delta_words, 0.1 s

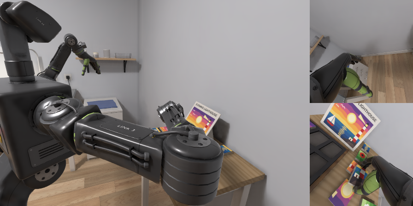R 144 389 561, 0 100 0, 91 0 41, 66, tips 15 6 125, 24 87 126, 6 87 125, -10 41 57, -22 42 52. L -417 141 1055, 0 100 0, -59 0 -81, 96, tips 15 12 123, 21 -106 124, 4 -106 125, -13 -107 122, -28 -104 102. Base. Camera 447, 1 30 95, 100 -3 0

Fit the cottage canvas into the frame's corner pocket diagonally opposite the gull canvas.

R left 34 away 44 cw 1 close 15t500512500i500496500m500492499r500502499l500500499 L right 0 tipaway 0 B500500500
